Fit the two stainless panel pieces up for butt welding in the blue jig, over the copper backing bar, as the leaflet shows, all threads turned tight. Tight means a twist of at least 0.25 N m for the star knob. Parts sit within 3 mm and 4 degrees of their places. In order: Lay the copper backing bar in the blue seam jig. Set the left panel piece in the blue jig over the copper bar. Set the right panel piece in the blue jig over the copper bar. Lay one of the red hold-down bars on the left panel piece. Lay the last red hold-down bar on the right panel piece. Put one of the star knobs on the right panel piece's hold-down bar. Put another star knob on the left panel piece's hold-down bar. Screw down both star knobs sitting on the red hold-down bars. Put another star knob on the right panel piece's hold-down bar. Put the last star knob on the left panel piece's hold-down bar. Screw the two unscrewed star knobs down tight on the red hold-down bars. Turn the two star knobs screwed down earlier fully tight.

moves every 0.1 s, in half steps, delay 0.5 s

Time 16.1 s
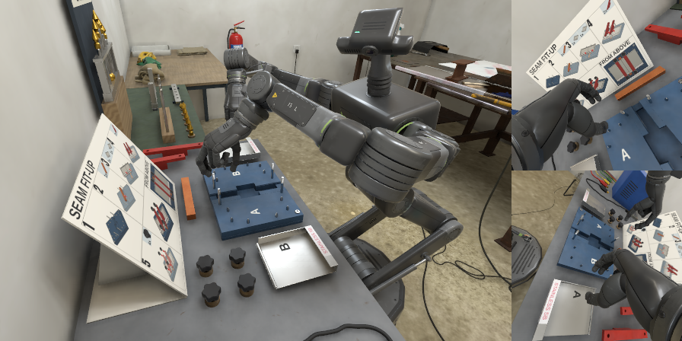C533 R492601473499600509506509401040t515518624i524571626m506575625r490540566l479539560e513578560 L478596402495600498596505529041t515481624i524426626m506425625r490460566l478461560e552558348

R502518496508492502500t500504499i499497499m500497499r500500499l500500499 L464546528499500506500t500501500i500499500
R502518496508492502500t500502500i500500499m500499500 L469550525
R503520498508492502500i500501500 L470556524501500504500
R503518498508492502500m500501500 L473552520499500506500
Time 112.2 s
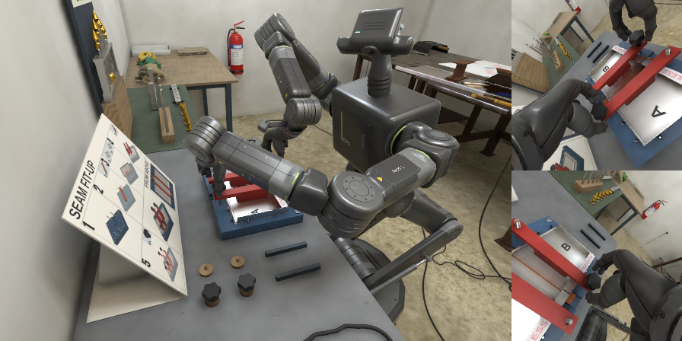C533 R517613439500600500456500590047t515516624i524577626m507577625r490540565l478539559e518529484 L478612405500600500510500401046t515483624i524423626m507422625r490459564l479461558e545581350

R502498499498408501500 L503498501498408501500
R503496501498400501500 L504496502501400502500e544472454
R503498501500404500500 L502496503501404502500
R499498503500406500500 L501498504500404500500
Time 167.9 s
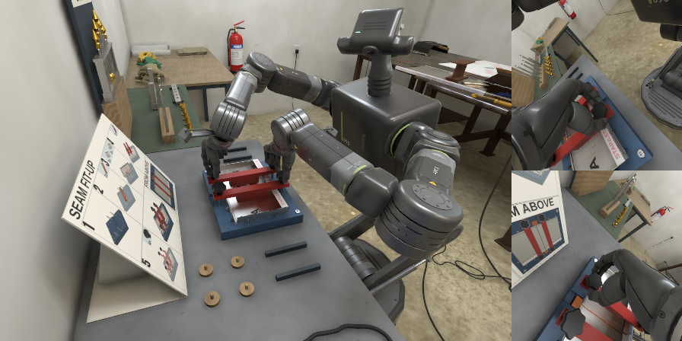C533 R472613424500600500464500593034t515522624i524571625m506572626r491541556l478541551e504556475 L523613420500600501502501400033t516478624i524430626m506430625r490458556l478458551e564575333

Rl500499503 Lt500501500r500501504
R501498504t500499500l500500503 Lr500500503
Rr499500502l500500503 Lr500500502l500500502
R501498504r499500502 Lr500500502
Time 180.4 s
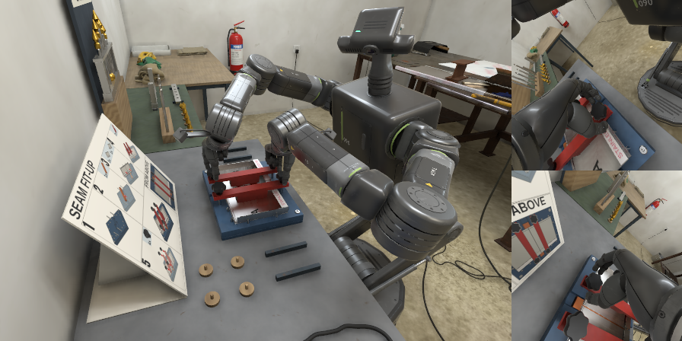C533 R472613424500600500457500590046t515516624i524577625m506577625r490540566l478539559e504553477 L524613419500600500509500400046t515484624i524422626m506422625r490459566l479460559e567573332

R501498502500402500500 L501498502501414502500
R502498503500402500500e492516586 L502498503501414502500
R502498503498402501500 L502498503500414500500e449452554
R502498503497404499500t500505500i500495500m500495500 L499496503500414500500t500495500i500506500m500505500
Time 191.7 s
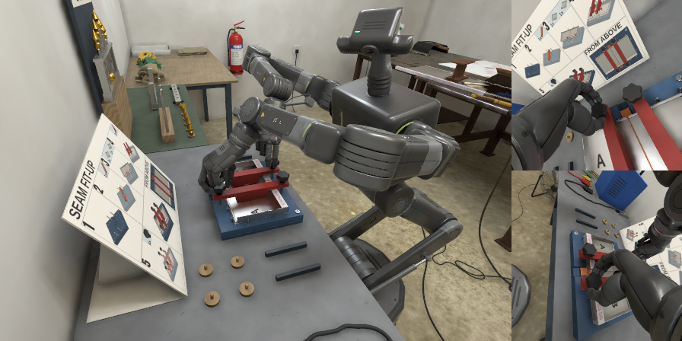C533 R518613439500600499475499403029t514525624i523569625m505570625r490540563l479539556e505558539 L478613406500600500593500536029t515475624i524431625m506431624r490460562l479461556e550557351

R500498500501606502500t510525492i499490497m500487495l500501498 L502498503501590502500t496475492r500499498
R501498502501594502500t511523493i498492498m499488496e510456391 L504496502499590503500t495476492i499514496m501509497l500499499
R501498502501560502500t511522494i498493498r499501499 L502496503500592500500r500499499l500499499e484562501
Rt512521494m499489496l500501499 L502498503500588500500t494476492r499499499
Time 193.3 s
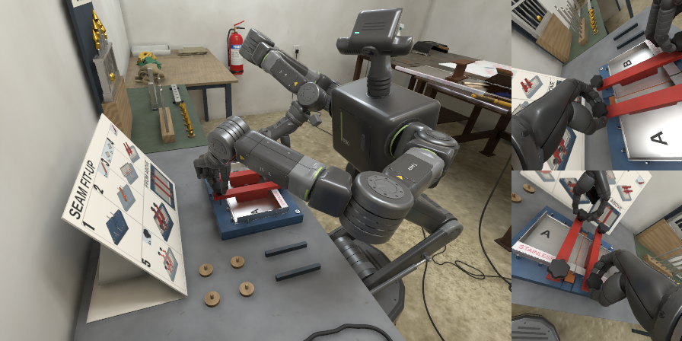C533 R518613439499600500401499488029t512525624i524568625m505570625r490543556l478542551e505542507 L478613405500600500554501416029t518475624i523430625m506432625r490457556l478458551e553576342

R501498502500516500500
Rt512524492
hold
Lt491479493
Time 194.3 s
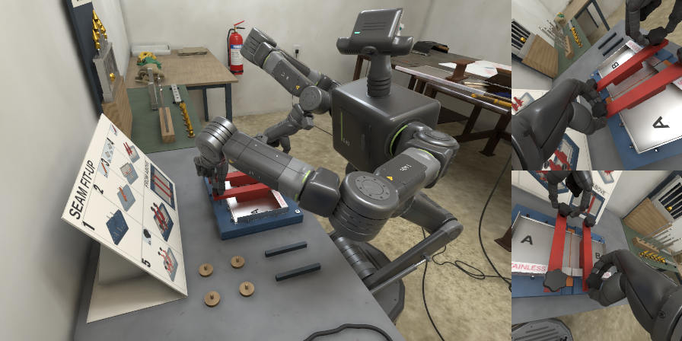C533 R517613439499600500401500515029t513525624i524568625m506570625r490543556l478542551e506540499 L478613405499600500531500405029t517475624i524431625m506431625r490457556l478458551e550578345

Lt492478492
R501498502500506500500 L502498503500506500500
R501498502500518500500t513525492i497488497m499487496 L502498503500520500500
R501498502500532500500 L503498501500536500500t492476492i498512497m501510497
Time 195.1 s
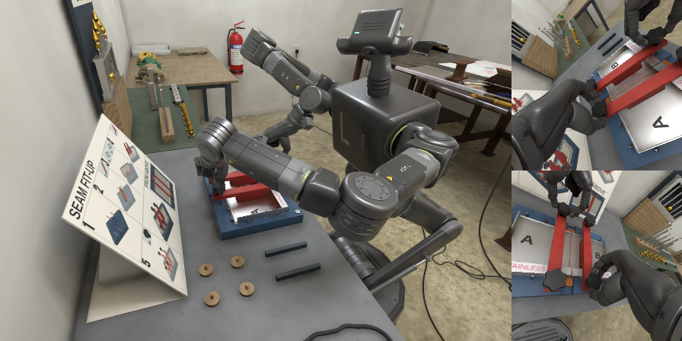C533 R517613439500600500402500517029t514525624i524569625m506570625r490543556l478542551e506540498 L478613405500600500528500404029t516475624i524431625m506431625r490457556l478458551e549579346

Rt512524492m500489496
Lt492473490i499514496
R501498502500504500500 L504498502498506501500
R501498502500518500500e510490489 L503498501498520501500
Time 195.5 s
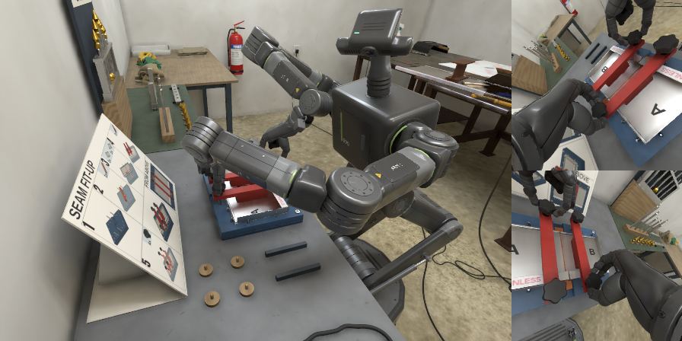C533 R517613439500600500409500541029t514525624i524569625m505569625r490543556l478542551e508537493 L478613405500600500500500400029t516475624i523431625m506431625r490457556l478458551e544580352

R501500502500534500500e524474478 L501498502500534500500
R501498502500546500500 L501498502500540500500
R503498501499546498500e520482475 L504498502500540500500
R502500503499530498500 L504498502499526498500
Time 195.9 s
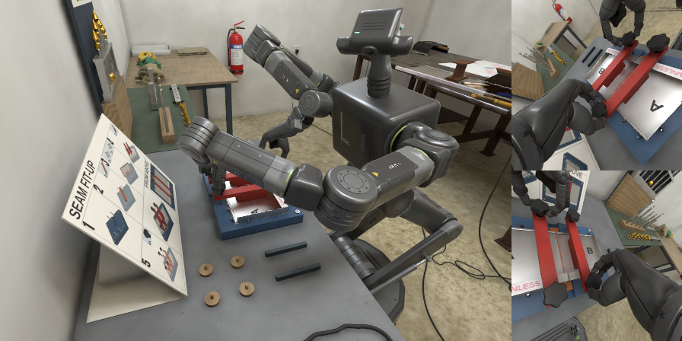C533 R517613439500600500410500543029t514525624i524569625m506569625r490543556l478542551e508538493 L478613405500600500498500400029t516475624i524431625m505431625r490457556l478458551e544580352

L502496503498512501500t491474491m502512496
L502498503
hold
hold
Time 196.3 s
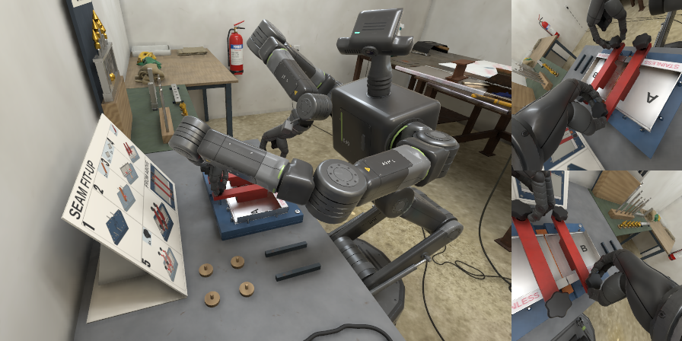C533 R517613439500600500424500565029t514525624i524569625m506570625r490543556l478542551e513533488 L478613405500600501474501403029t516474624i524431625m505431625r490457556l478458551e539579359

hold
hold
L501498504t490475491i499513497m500512496
hold
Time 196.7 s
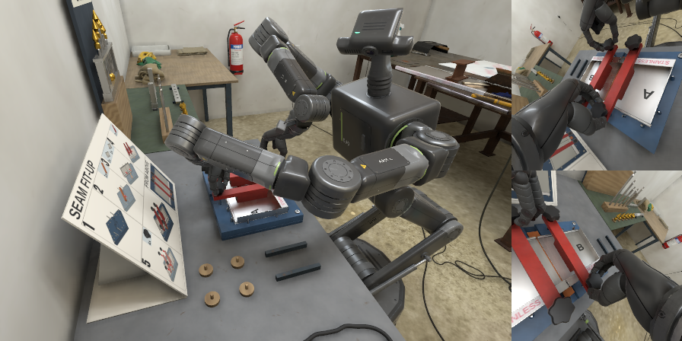C533 R517613438500600500427500569029t514525624i525569625m506570625r490543556l478542551e513532488 L478613405500600500470500405029t516475624i524431625m506430625r490457556l478458551e539579360

hold
R503498505500502500500t507512497i498494499m500494498 L501498504500502500500t495487496i499506498m500506498
R503498505500500500500t501500500i500499500m500499500 L501498504500500500500t501500500i499500500m500501500
Rt500499500i500501500m500501500 Lt500501500i500499500m500499500
Rt500499500i500502500m500502500 Lt499501500i500498500m500498500
Rt501499500i499502500m500502500 Lt498501500i500498500m500497500
R501498502500494500500t501498500i500502500m500503500 L502498503500494500500t498502500i500497500m500497500
R500498500500464500500t501492500i499507500m500506500r500498504l500499503 L501498502500464500500t497507500i500494500m500494500r500501504l500501503
R503498501500432500500i499506500m500504500 L501498502500432500500t497507500i500495500r500501503e541500438
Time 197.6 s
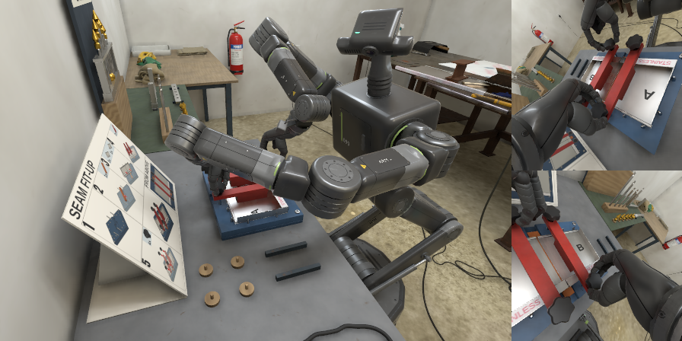C533 R517613439500600500427500568032t513523624i525570625m506571625r490543556l478542551e513532488 L478613405500600500471500404032t519477624i524430625m506430625r490457556l478458551e539579360

R503498501500416500500t501496500i499504500r500498507l501498506 L503496501500414500500m500497500r500502507l501502506
R503498501500412500500r500500504l500499503e484506567 L504494502500408500500t499501500r500501504
R501500502500410500500r500500504l500500503 L503498501500404500500t500499500l500500503
R499498503498410501500t500504500i500497500m500497500r500499504l500499504 L501498502501406502500t500495500i500502500m500503500r500501504l500500503e544468457
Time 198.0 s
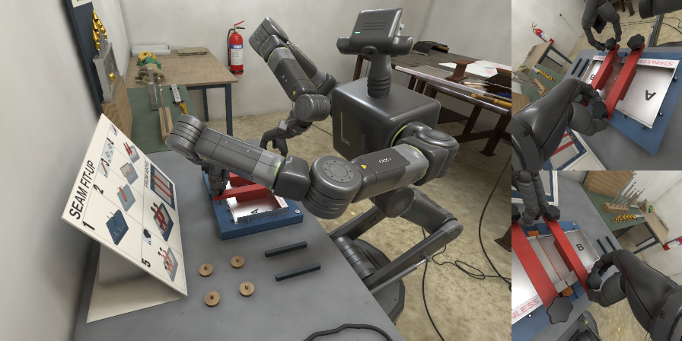C533 R517613439500600500421500561039t514520624i525574625m506575625r490543556l478542551e513532489 L478613406500600500481500402039t517480624i524426625m506426625r490457556l478459551e540580357

R501498504498410501500t500509500i500492500m500491500l501499503 L501496502501408502500t500490500i500508500m500508500
R502498503500416500500t500505500i500494500m500495500e486538595 L502496503503414501500t500494500i500506500m500506500r500500503
R501498502500446500500t500508499m500496499r500500499l501500500 L502498503503444501500t500492498m500503499r500499500l501500500
Rt501518496i499492498m500492497r500500497l500500498 L501498502500476500500t502482495i499507498m500507497r500500498l501500498
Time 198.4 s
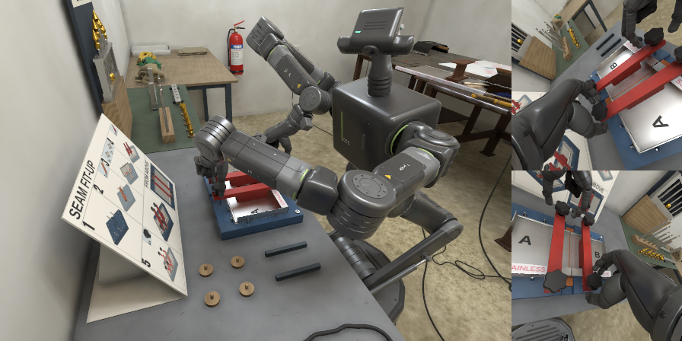C533 R518613439500600500400500502046t515516624i524578625m506577625r490541563l478540556e510534503 L478613405500600499544499410047t515485624i524423625m506423625r490459562l478461557e551577344

Rt502522494i499490497m500490496l501500497 L502498499500494500500t503470490i498513496m500513495r500500497
Ri499491498r500500497 Lt503469490i498513497m499513496r500500497l501500497
Rt502523493i499491498m500489496r500500497l501501497 Li498513497m499514496r500500497
R502496499498502501500t502526492i498489498m500488496r500500497 L498496501500504500500r500500497l501500498
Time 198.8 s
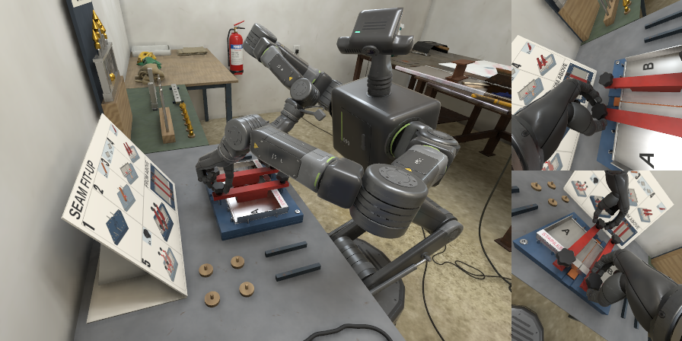C533 R517613439500600500414500449034t515523624i524571625m506571625r490540566l479539559e507540520 L478613406499600500586501448034t514478624i524429625m506429625r490460566l478461559e557570340

R502496499498522501500t502528490i498487496m500487495r500500497l500500498 L500496500500522500500t504470489r500500497l500500498
R502498499500544500500r500500497l500500498 L500498500500542500500l500500498
R502498499500556500500t504531489i498484496m499483495l500500498e511470436 L500498500502554499500t502471490m500512495r500499497l500500498
R501496502500556500500r500501498l500501498 L501498502500556500500t498473491m501511496l500499498
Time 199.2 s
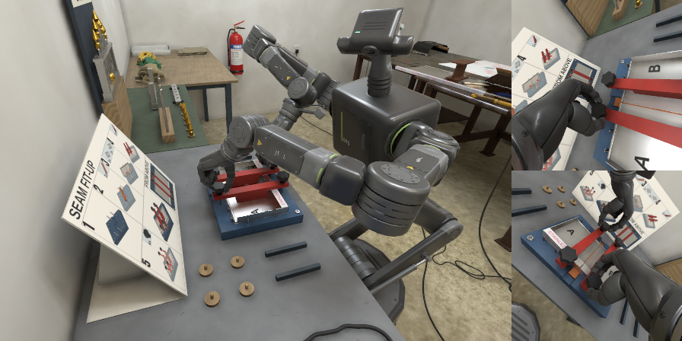C533 R517613439500600500415500447030t516525624i524570625m506570625r490540562l479539556e507541521 L479613406499600500587501451029t514475624i524432625m506431624r490460562l479460556e557569340

R501496504501538502500t511530489i498487496m499483494r500501498l500501498 L503498505500538500500t495475492r500499498l500499498e488512510
Rt514528491i498489497m499483494 L503498505500518500500t492475492
Rt517524493i498492498m499486495r500501499l500501499 Lt490476492i500514496r499499499l500499499
Rt517522494i497493498m498488496 Lt489476492l500499499
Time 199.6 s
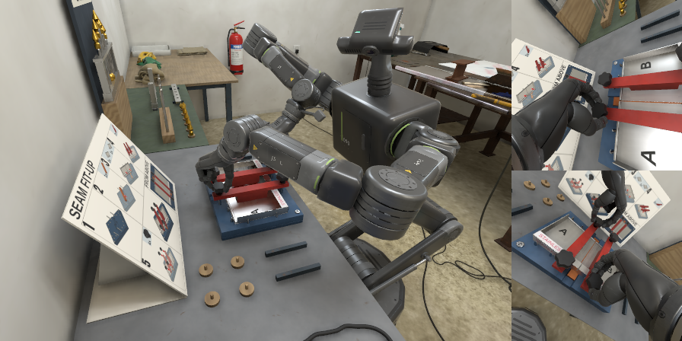C533 R518613438500600499405500470029t509526623i524568625m507570625r490540559l479540553e508537513 L478613405500600500572500431028t520474624i523431625m505432625r490460559l479460554e556573340

Rt513517496i498495498m499490497 L503498505t494480494i500511497m500508497r500499499
R501498504t504507499i499497499m500496499 L503498505500500500500t496492498i499504499m500503499
R501498502499500498500t497500500i500498500m501501501r500499500l500499500 L502498503500498500500t501500500i499499500m500499500r501501501l500501501
Rt498499500i500499500m501502500 L502498503500498500500t500501500i499498500m500498500r500501501
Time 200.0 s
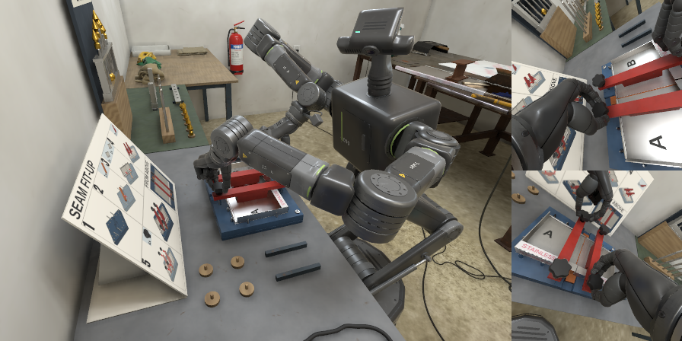C533 R518613438499600500401499485028t507526623i525567625m507571626r490541557l478541551e509535507 L478613405500600500559500419028t523474624i523430625m505432624r490459557l478459552e554574341

Rt499499500i500501500m500503500 Lt500501500i500497500m500498500
Rt500498500m500503500 Lt499501500i500497500m500498500
R501496502500498500500t501494500i500504500m500505500r500500501l500500501 L503496501t499505500i500495500m500495500r500500501
R500478507500496500500t504492500i499509500m500506500r500499502l501498502 L511478498t495508500i501495500m501494500r500500502l501502502
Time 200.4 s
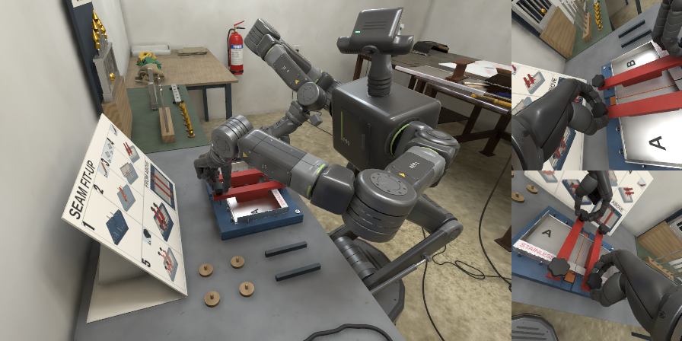C533 R517613439500600500401499485031t507524624i525569625m507571626r490541557l478541551e509535508 L478613405500600500560500420030t523476624i523430625m505431625r490458557l478459551e554574341

R496458517500492500500t506494501m499503500r500500505l501499505 L526456493t494507500r500501506l501502503
R494452535500482500500t506497501i499504500 L556450483t494503500l501501505
R489458553500472500500i499500500r500499503l500500503 L582460473r500500503
R484464563500468500500t503500500r499501504l500500502 L597464466m500499500r500500502l500500503e575490447
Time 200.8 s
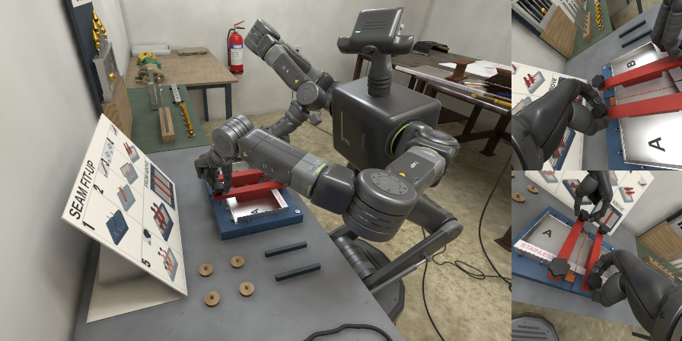C533 R517613439500600500401500485036t507522624i525571625m507575626r491540557l478541551e509535508 L478612406500600500560500420036t523478624i522426625m505428625r490459558l478459552e554574341

R483466566500466500500l500500502 L601466465r500500502e580488450
R483464566501464502500r500501503 L603466464l500500502e583490455
R482464564501466502500r500500502l500500502 L601466465501502497500r500500502e582496461
R482464564500466500500 L601464465e587496465
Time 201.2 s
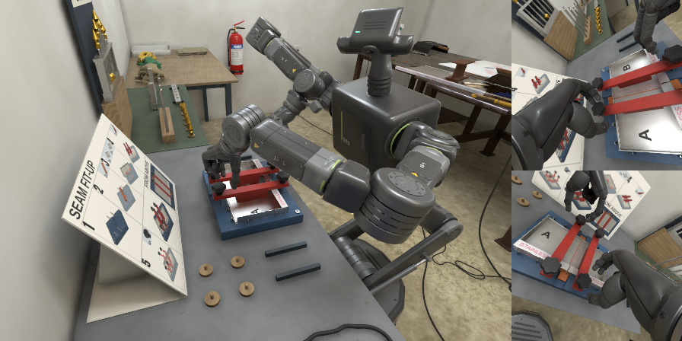C533 R516604445500600500404500473047t513516625i524578625m506578626r491540562l479539556e511535523 L489604402499600500560500420046t516484624i523423625m506424625r490460563l479461557e562571335

R484466563500466500500 L601466465
R486468559501468502500 L594466468500502500500
R487472554500470500500 L587472469t499500500
R488476541500476500500 L569476474
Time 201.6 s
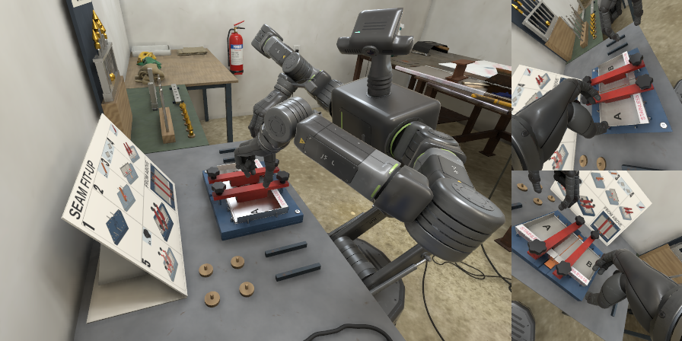C533 R512597459500600500414500450047t515516624i524578625m506578626r490540565l478539558e517546550 L510597394499600500560501420046t516484624i523423625m506423625r490460565l479461559e580569325

R492484529501484502500 L550482482
R496492517503492501500 L527488490
L511494498
hold
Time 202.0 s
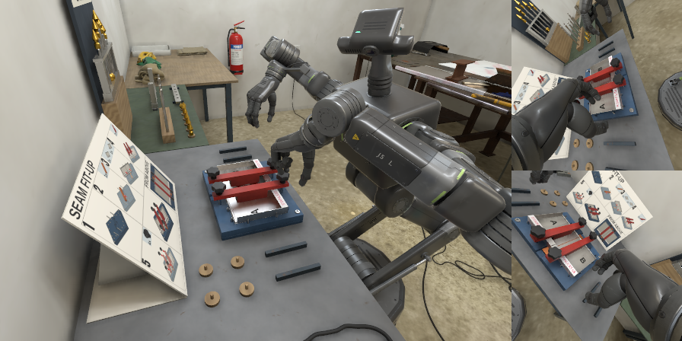C533 R508591471500600499428499431047t515516624i524578625m506578626r490540566l478539559e526558567 L530591388499600500559501419046t516484624i523423625m506423625r490460566l479461560e598570320

hold
hold
hold
L502498499
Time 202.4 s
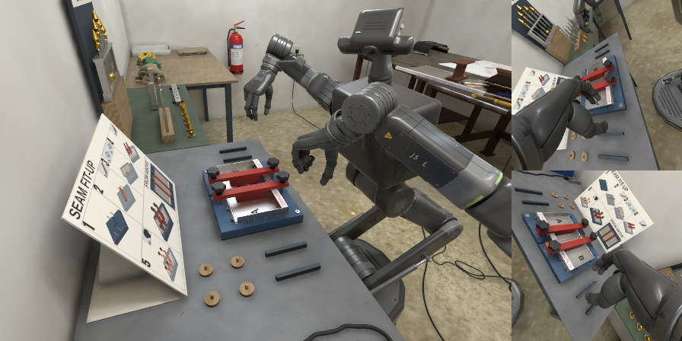C533 R507588475500600500433500426047t515516624i524578625m506578626r490540566l478539559e528561570 L536588385499600500559501419046t515484624i523423625m506423625r490460566l479461560e604571319

hold
hold
hold
hold
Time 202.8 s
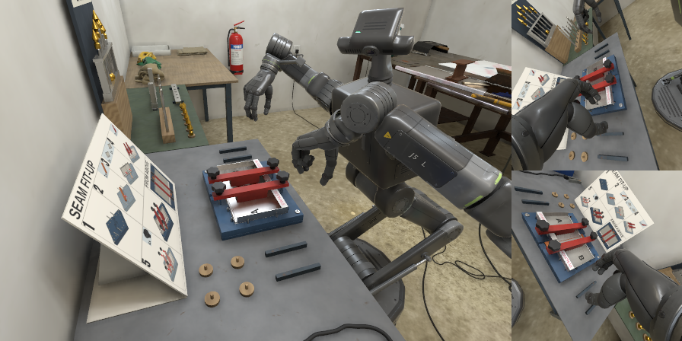C533 R507589475500600500433500426047t515516624i524578625m506578626r490540566l478539559e528561570 L536589385500600500559500419046t515484624i523423625m506423625r490460566l479461560e603571319

hold
hold
hold
hold
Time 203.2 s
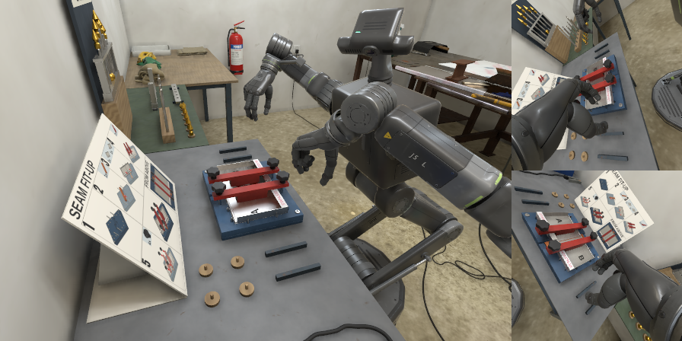C533 R507589475500600500433500426047t515516624i524578625m506578626r490540566l478539559e528561570 L536589385500600500559500419046t515484624i523423625m506423625r490460566l479461560e604571319

hold
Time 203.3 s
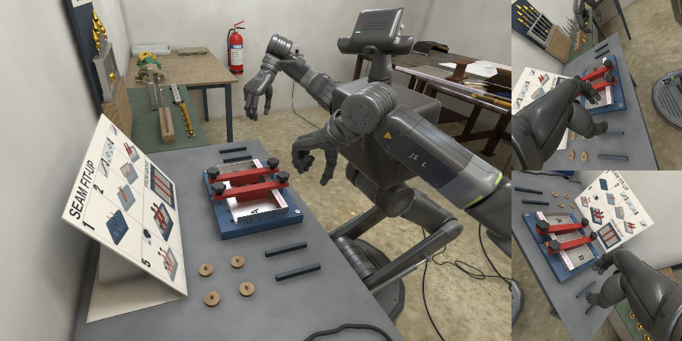C533 R507589475500600500433500426047t515516624i524578625m506578626r490540566l478539559e528561570 L536589385500600500559500419046t515484624i523423625m506423625r490460566l479461560e604571319

L503498501
done
